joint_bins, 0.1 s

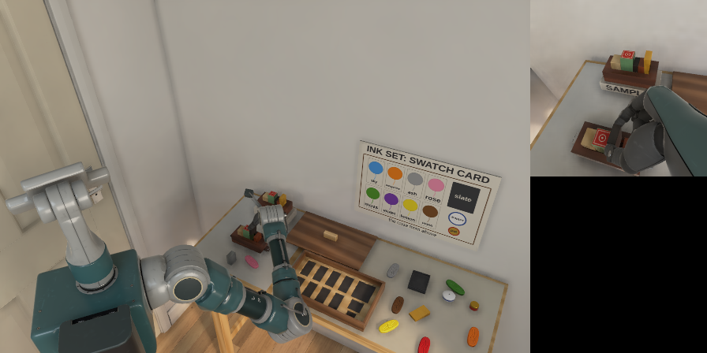R joints -9 40 24 104 45 -63 57, 495 -433 99, 40 49 -78, 63 -76 -16, 14, tips 15 27 124, 15 67 125, 6 45 62, -10 43 56, -22 41 51. Torso joints 712. Base. Camera -611 -182 1177, 76 -21 -61, -31 -95 -6

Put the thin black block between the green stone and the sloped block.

128 127 127 126 127 130 126 0 128 128 128 128 128 128 128 128 128 128 128 128 128 128 128 128 128 128 128
